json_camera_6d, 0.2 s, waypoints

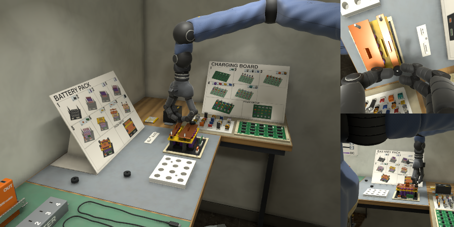R 44 28 1151, -2 94 35, -78 -23 58, 12, tips 0 -19 158, 15 16 160, -15 14 160. Base. Camera 1320, 1 -94 -35
{"arm": {"position": [0.044, 0.028, 1.151], "rotation": [-0.621, 0.265, -0.738, -0.784, -0.234, 0.575], "gripper": 0.012, "thumb": [0.000, -0.019, 0.158], "index": [0.015, 0.016, 0.160], "middle": [-0.015, 0.014, 0.160]}, "base": [0.000, 0.000, 0.000]}

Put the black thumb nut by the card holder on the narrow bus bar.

{"arm": {"position": [0.043, 0.026, 1.152], "rotation": [-0.013, 0.350, -0.937, -1.000, -0.026, 0.004], "gripper": 0.020, "thumb": [0.000, -0.023, 0.158], "index": [0.015, 0.020, 0.160], "middle": [-0.015, 0.019, 0.160]}, "base": [0.000, 0.000, -0.001]}
